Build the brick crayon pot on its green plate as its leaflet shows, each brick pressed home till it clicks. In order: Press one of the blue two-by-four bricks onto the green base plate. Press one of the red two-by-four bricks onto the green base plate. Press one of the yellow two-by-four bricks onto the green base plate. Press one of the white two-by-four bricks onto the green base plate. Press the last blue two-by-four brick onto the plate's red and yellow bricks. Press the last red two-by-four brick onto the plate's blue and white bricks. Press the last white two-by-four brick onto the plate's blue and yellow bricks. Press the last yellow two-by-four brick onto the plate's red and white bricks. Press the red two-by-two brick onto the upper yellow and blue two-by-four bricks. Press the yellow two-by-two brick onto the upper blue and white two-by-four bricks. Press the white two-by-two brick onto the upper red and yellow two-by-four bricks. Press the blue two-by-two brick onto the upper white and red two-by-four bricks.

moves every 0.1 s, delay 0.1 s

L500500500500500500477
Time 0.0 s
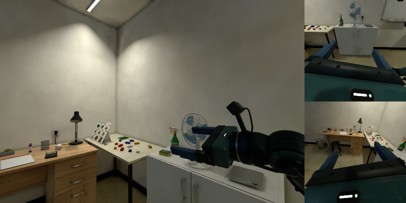C499 R525527350431508572567469568110e612578299 L395578314570507571569521431110e397617228 E483498

L496499495499498501500
L488497488497495501500
L479495479494492502500
L471494472492488503500
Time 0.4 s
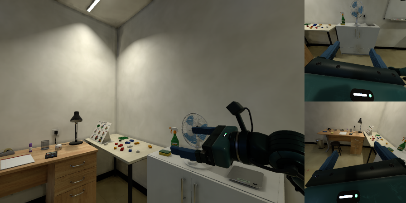C499 R525527350431508572567469568110e612578298 L391577310565512575573519434087e395616223 E483498

L467493468490485504500
L467493468490484503500e491491472
L470493471490483502500e494492476
L473495474490482502500e495494478
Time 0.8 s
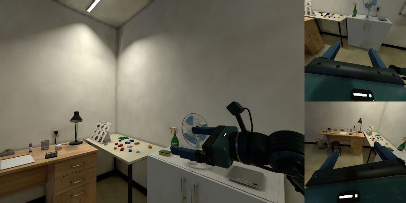C499 R525527350430508571567469568110e612578298 L377574297546525585585515450087e391612211 E483498

L477496477491482501500
L479497480491482501500
L481498482491482500500
L483499483492482500500
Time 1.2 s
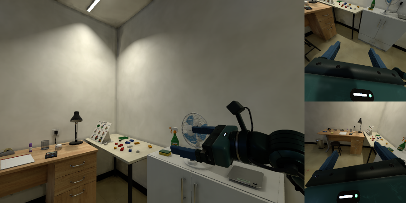C499 R525527350431508572567469568110e612578299 L368572288522537590596511473087e389610203 E483498

L484501485493482499500
L486502486493481499500
L487502488492481498500
L489502488493481498500
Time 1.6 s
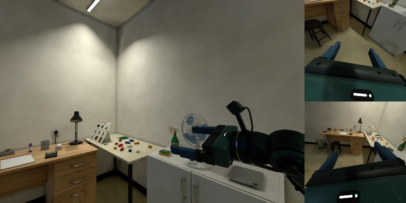C499 R525527350431508572567469568110e612578299 L362573282498546589600507498087e390609198 E483498

L490502489493481498500
L491502490494481497500
L491501491494481497500
L493501491494481497500
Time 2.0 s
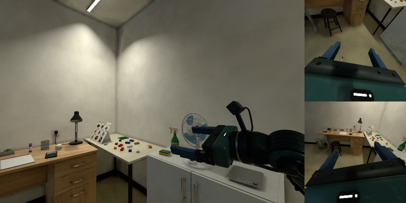C499 R525527350431508572567469568110e612578299 L358573278477554581597504525087e389606195 E483498

L494501492495480497500
L495501492495480496500
L496500493495481496500e491488502
L496499493496481496500
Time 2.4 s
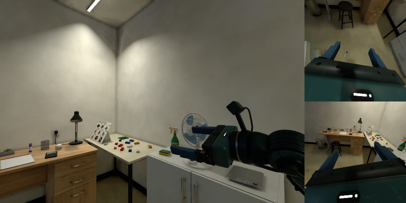C499 R525527350431508572567469568110e612578299 L356574275458561568586502551087e385602195 E483498

L497499494497482496500
L498499494497484496500e488481497
L498499495497487497500e489479494
L499499497498490498500e491480494
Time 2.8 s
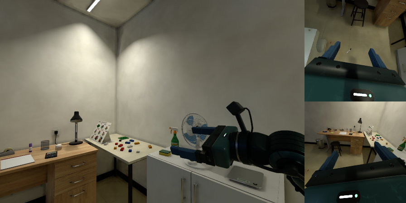C499 R525527350431508572567469568110e612578299 L355573272448566554572500569087e381595194 E483498

L499500498499493499500
L500500499
hold
hold
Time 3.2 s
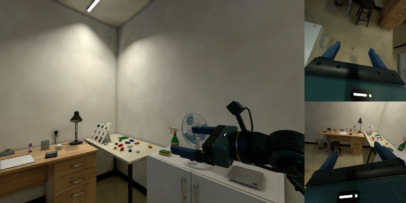C499 R525527350431508572567469568110e612578299 L355573272445567550568500573087e380592193 E483498

hold
B501501499
B505503496
B510506492
B515509487
B520513482
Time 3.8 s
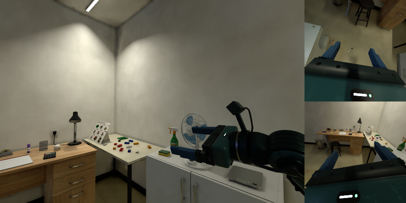C499 R525527350431508572567469568110e612578299 L355573272445567551568500573087e379592195 E483498

B525516478
B530519475
B534521471
B539523467
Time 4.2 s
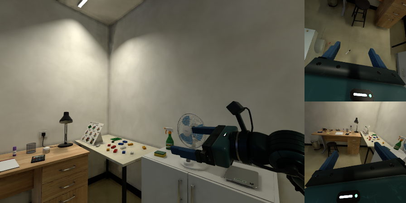C499 R525527350431508572567469568110e611578299 L355573272445567551568500573087e378592196 E483498

B543526463
B547528460
B550530457
B554531454
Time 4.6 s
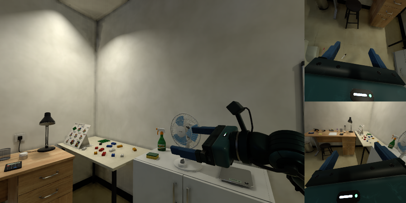C499 R525527350431508572567469568110e611578299 L355573272445567551568500573087e377592197 E483498

B556533452
B559535450
B561536448
B563537447
